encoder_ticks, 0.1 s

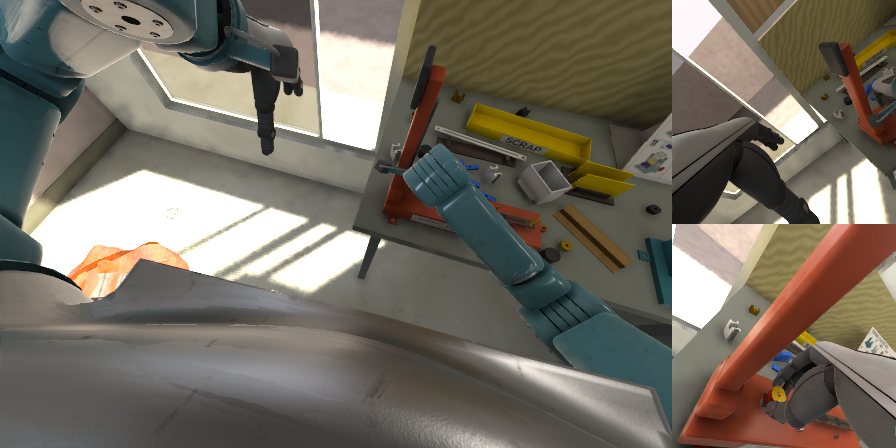R joints 37 16 -53 110 -8 -107 74, 477 -114 883, 8 -4 -100, 89 -46 9, 17, tips 15 28 124, 24 60 126, 6 60 125. L joints 81 42 -54 142 63 -115 81, 387 158 1107, 0 0 -100, -100 0 0, 96, tips 15 12 123, 21 -106 124, 4 -106 125. Torso joints 327. Base. Camera 121 15 1361, 42 10 -90, 24 -97 0
2469,2226,1443,3298,1959,831,2890,17,15,28,124,24,60,126,6,60,125,2967,2522,1439,3661,2760,736,2973,96,15,12,123,21,-106,124,4,-106,125,327,0,0,2048

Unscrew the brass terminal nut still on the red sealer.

2465,2313,1446,3354,2059,971,2767,2,16,39,121,23,54,124,6,53,122,2967,2520,1438,3660,2759,736,2974,96,15,12,123,21,-106,124,4,-106,125,327,0,0,2048
